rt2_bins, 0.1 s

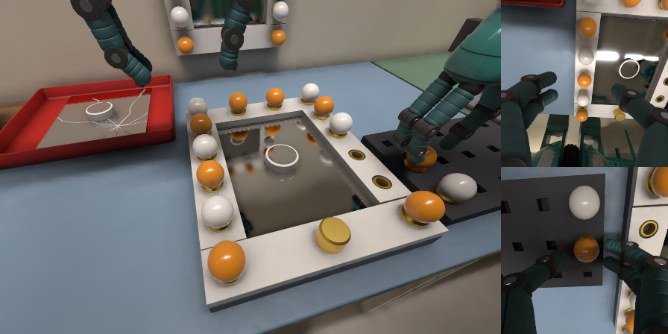R 366 -289 61, -1 -1 -100, -10 99 -1, 44, tips 0 -31 146, 12 30 147, -12 30 147. L 406 14 171, 0 0 -100, 12 -99 0, 64, tips 0 41 145, 12 -40 146, -12 -40 146. Base. Head -9 46. Camera 187 -13 242, 69 -11 -72, -16 -99 0

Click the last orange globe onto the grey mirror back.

0 128 128 125 128 128 128 181 128 129 129 128 125 128 128 126 128 128 128 128 128 128 128 125 128 128 128 128 128 128 128 128 128 128 128 128 128 128
